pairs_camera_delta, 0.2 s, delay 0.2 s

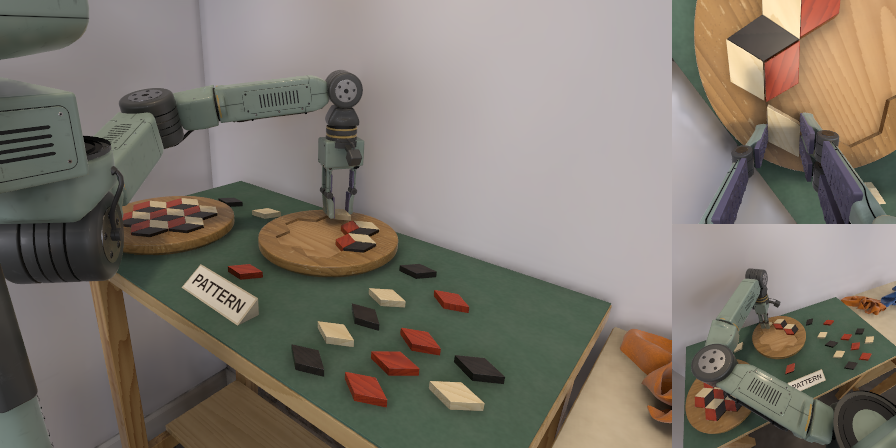R 7 -38 1019, -3 92 38, -94 11 -33, 33. Base. Camera 1270, 3 -92 -38

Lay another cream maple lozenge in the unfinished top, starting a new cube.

position x=+3 y=+8 z=+0 grip=-8 | base forward=+0 left=+0 turn_left=+0.0
